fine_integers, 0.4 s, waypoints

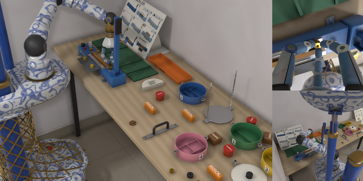R 472 -17 77, -12 -15 -98, -69 -70 19, 13, tips 0 -15 146, 12 8 146, -10 9 146. Base. Camera -400 -1761 1245, 42 70 -58, 86 -52 0
47232,-1657,7671,27323,-11251,-831,1258,0,-1482,14586,1244,802,14598,-983,888,14564,0,0,0

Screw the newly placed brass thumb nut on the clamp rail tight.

47245,-1605,7435,21536,-20068,214,20,0,-1005,14405,849,577,14383,-693,66,14266,9,-1,-3
